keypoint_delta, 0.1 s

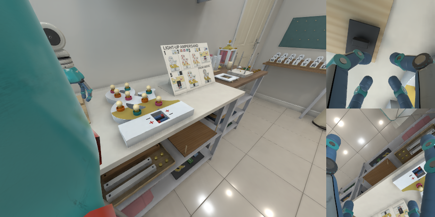R 186 -64 120, 0 100 0, -62 0 78, 126, tips 0 -73 123, 72 0 123, 0 72 123, -72 0 123. L -338 220 388, 0 100 1, -13 -1 99, 38, tips 0 26 123, 26 0 123, 0 -26 124, -25 0 123. Base. Head 52 34. Camera 319, 0 57 82, 100 0 0

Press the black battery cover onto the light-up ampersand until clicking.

R500500500500500499500499499 L471510486507500501490500500t500500501i500500500m500500500r499500500 E499499
